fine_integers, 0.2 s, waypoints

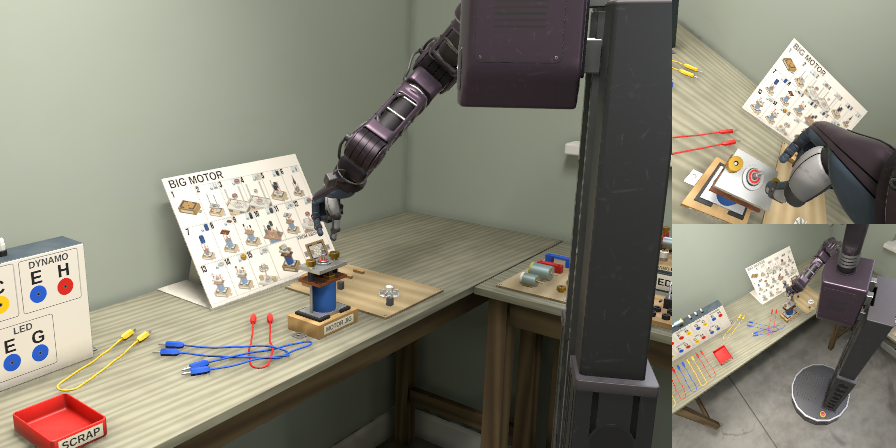R 383 -285 194, 0 0 -100, 79 -62 0, 16, tips 13 20 104, 12 59 105, 6 37 62, -8 34 55, -18 33 50. Base. Camera 66 1108 599, 20 -94 -26, -98 -21 0
38266,-28478,19368,28260,13700,17,1557,1282,1969,10436,1240,5892,10532,552,3681,6186,-832,3368,5520,-1831,3291,4962,0,0,0

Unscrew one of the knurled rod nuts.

40089,-25318,18524,28256,13736,47,1592,1298,1977,10438,1226,5866,10526,545,3699,6126,-835,3360,5514,-1817,3297,4941,-2,1,1
